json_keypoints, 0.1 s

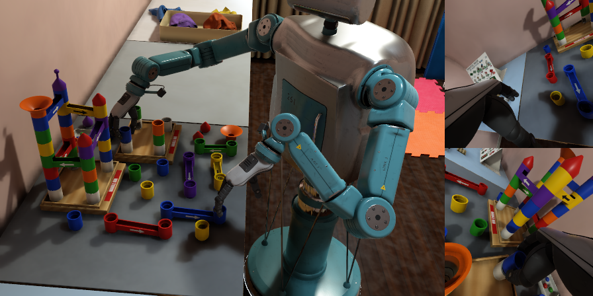R 553 -375 833, 0 2 -100, 98 18 0, 30, tips 15 23 124, 21 68 126, 4 68 125. L 461 167 916, 0 0 -100, -100 0 0, 96, tips 15 12 123, 21 -106 124, 4 -106 125. Base. Camera 960 863 1663, -44 -69 -57, -86 51 4
{"right": {"points": [554.0, -377.2, 952.6, 528.6, -379.6, 832.6, 578.3, -370.6, 832.5], "thumb": [15.1, 22.7, 124.3], "index": [21.1, 68.5, 125.5], "middle": [3.6, 68.0, 124.7]}, "left": {"points": [461.2, 167.2, 1036.3, 403.4, 167.1, 916.2, 519.4, 167.0, 916.4], "thumb": [15.2, 12.0, 123.1], "index": [21.2, -105.7, 124.2], "middle": [4.1, -106.2, 125.3]}, "base": [0.0, 0.0, 0.000]}

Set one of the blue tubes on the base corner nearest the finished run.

{"right": {"points": [553.2, -377.7, 943.9, 535.3, -378.8, 824.0, 569.4, -372.6, 823.9], "thumb": [18.1, 55.2, 113.3], "index": [20.0, 46.4, 118.0], "middle": [4.6, 58.4, 121.7]}, "left": {"points": [461.7, 166.9, 1036.3, 403.8, 166.8, 916.3, 519.8, 166.8, 916.4]}, "base": [-0.1, 0.0, 0.000]}
